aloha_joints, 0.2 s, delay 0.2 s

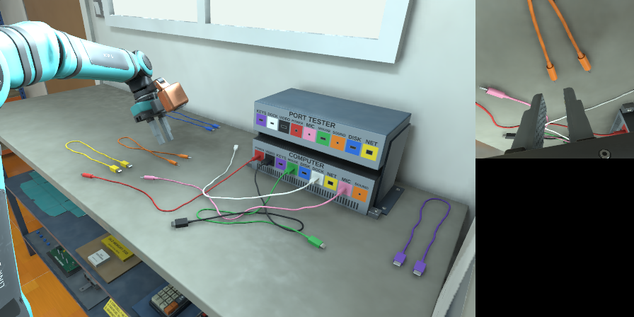R joints -32 7 99 -26 91 124, 624 235 76, 1 -51 -86, 100 2 0, 22. Base. Camera 99 -491 465, 68 57 -46, 65 -76 1
[-0.556, 0.121, 1.720, -0.451, 1.588, 2.165, 0.20, 0.000, 0.000, 0.000]

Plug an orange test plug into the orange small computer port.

[-0.550, 0.115, 1.752, -0.483, 1.571, 2.161, 0.20, 0.000, 0.000, 0.000]
